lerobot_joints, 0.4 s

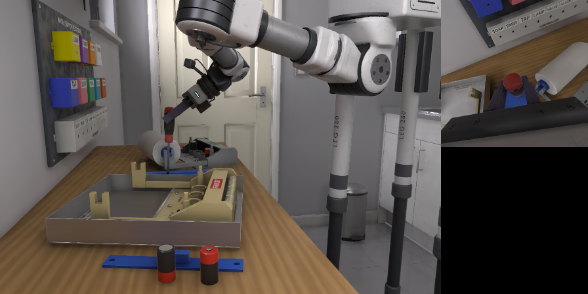R joints -4 106 93 138 133 91 -108, 528 -386 174, 68 -41 -60, -52 -86 0, 33. Torso joints 673. Base. Camera 861 564 278, -45 -87 -19, -89 46 -1
{"j1.pos": -3.5, "j2.pos": 106.1, "j3.pos": 93.5, "j4.pos": 137.8, "j5.pos": 132.8, "j6.pos": 90.6, "j7.pos": -108.0, "grip.pos": 30, "t1.pos": 672.9, "forward.pos": 0.0, "left.pos": 0.0, "turn_left.pos": 0.0}

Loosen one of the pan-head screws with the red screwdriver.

{"j1.pos": -5.4, "j2.pos": 104.5, "j3.pos": 86.5, "j4.pos": 131.4, "j5.pos": 112.2, "j6.pos": 86.8, "j7.pos": -97.5, "grip.pos": 26, "t1.pos": 672.3, "forward.pos": 0.0, "left.pos": 0.0, "turn_left.pos": 0.0}
